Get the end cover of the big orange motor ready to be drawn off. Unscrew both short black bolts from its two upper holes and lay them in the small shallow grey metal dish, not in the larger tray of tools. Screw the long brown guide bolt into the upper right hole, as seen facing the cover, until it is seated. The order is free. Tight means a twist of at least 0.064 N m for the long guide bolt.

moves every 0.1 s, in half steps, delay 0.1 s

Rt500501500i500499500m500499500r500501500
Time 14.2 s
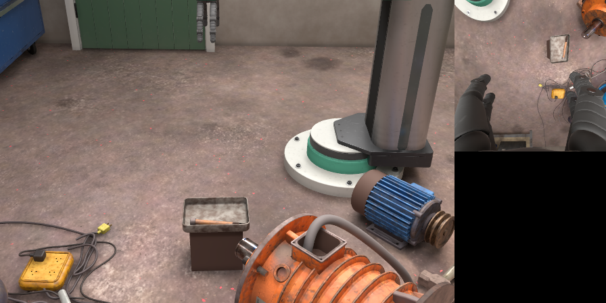C531 R482628636500600500494500400126t518426647i518574647m482574647r482426647e502567651

R499500492498502498500t500509500i500491500m500491500r500509500
R500500478496504496500t500512500i500488500m500488500r500512500
R500500462491508493500t500511500i500489500m500489500r500511500
R498498448487512491500t500508499i500490499m500490499r500510499
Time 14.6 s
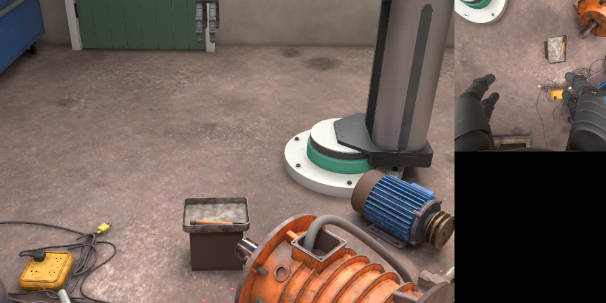C531 R482628633502600497491498400112t518436647i518564647m482564647r482436647e501567649

R498496432485516488500t500506500i500489500m500489500r500511500
R499494416482520484500t500505500i500489500m500489500r500511500
R500490409482522480500t500506500i500488500m500488500r500512500
R502488407481522478500t500507500i500489500m500489500r500511500
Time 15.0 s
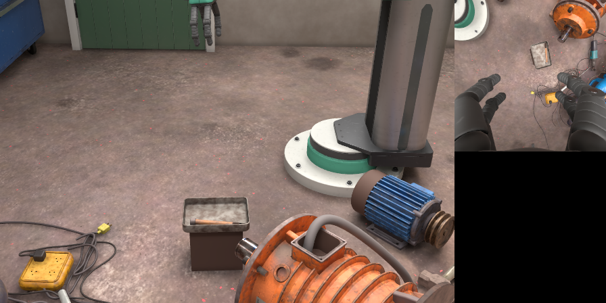C531 R482627616511598484477487404092t518444647i518552647m482552647r482448647e496567642

R502484407481520478500t500508500i500489500m500489500r500511500
R502482409481520478500t500508500i500488500m500488500r500512500
R502480411483520476500t500509500i500488500m500488500r500512500
R502476413485520475500t500509500i500488500m500488500r500512500
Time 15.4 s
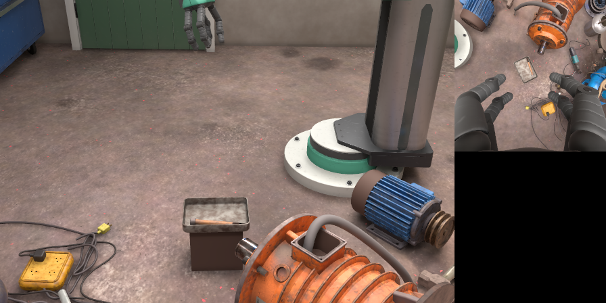C531 R483623595523592469459480411069t518453647i518538647m482538647r482462647e488567631

R502474413485518475500t500509500i500488500m500488500r500512500
R505470415485518474500t500512500i500489500m500489500r500511500
R503470415487518471500t500512500i500494500m500494500r500506500
R503468417489516471500t500512500i500496500m500496500r500504500
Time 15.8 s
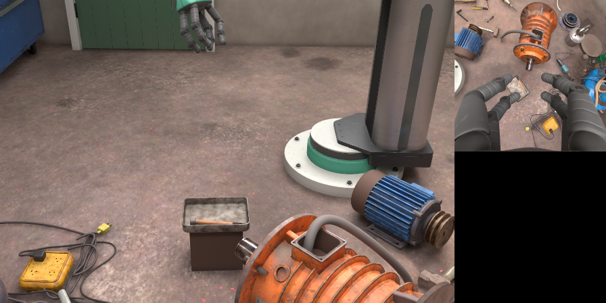C531 R484617575535582455443481420043t518466647i518525647m482525647r482475647e482567620

R503466417489516471500t500501499i500497499m500497499r500503499
R505464419488516469500t500507498i500487496m500487496r500513496
R505462421490514469500t500505500i500499500m500499500r500501500
R501460423492512469500t500508499i500492498m500492498r500508498
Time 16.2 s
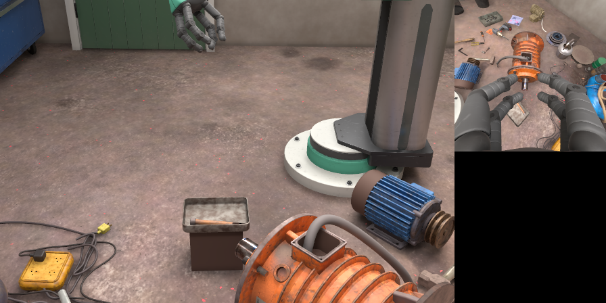C531 R485610557547569445430490429027t518474646i518517645m482517645r482483645e475567609

R502456425492512469500t500514496i500484494m500484494r500516494
R502454425492512469500t500500501i500505501m500505501r500495501
R502454427494512468500
R500452430494510468500t500493503
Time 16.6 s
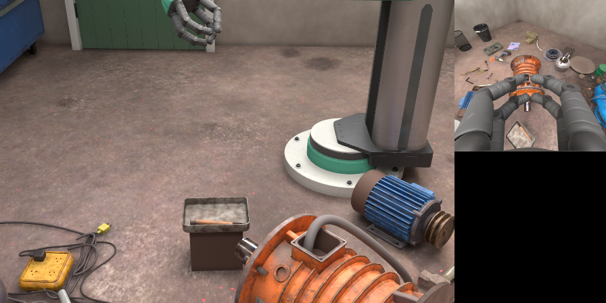C531 R485600540556553437424504436013t518483645i518512644m482512644r482488644e469567597

R501456437497508470500
R500462448497506474500
R500470460498504478500
R501478472498502484500
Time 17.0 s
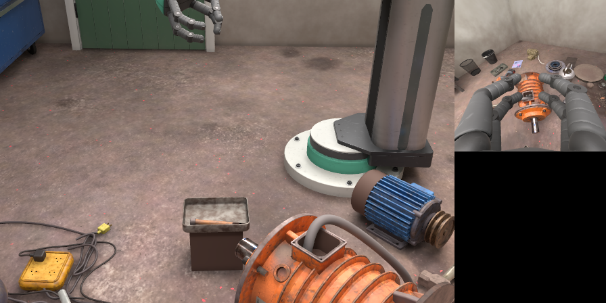C531 R485591526562539432423519440028t518478647i518522646m482522646r482478646e465567587

R500486484497502490500
R499494494
hold
hold
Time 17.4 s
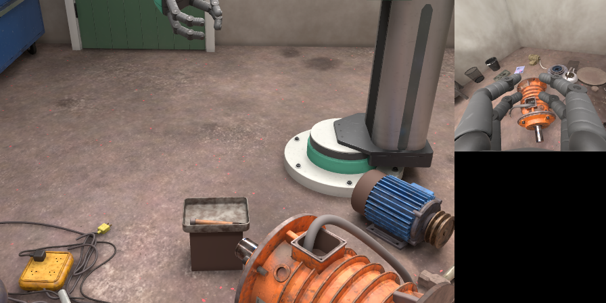C531 R485588523564534431423523440028t518478647i518522646m482522646r482478646e464567583

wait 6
R500502500
R500506500
R500512500
R500520500e500518498
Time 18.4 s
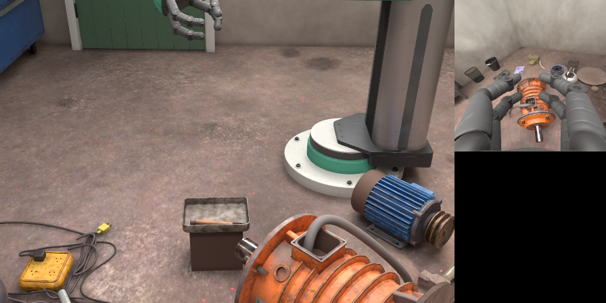C531 R485589523564534431423523440028t518478647i518522646m482522646r482478646e464568583

R500526500e500524498
R500532500e500530498
R500538500e500536498
R500544500e500540498
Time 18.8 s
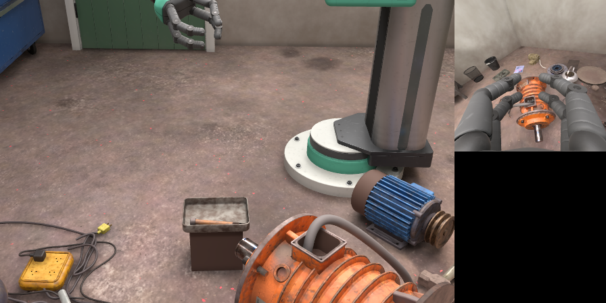C531 R485594523564534431423523440028t518478647i518522646m482522646r482478646e464573583

R500550500e500544498
R500554500e502544496
R500554500500500500500e502542498
R500552500e500542498
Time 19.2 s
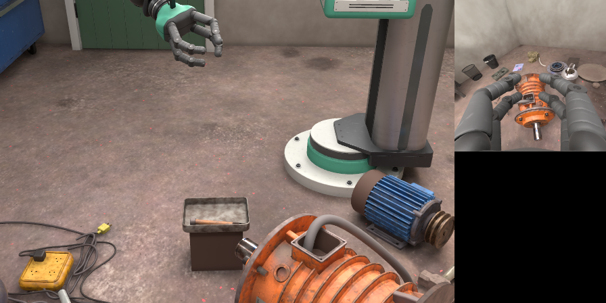C531 R485604523564535431423523441028t518478647i518522646m482522646r482478646e464583583

R500550500e500542498
R500550500e500542498
R500548500e500542498
R500548500e500542498
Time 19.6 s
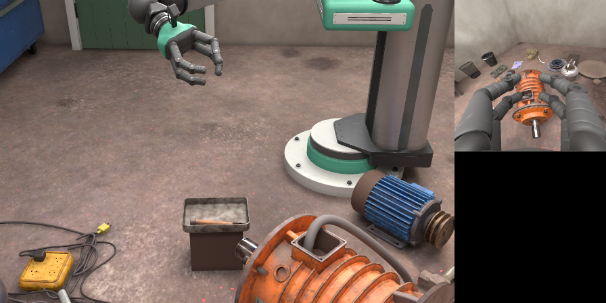C531 R485615523563536432423523441028t518478647i518522646m482522646r482478646e464593583

R500546500e500542498
R500548500e500542498
R500548500e500542498
R500548500e500542498
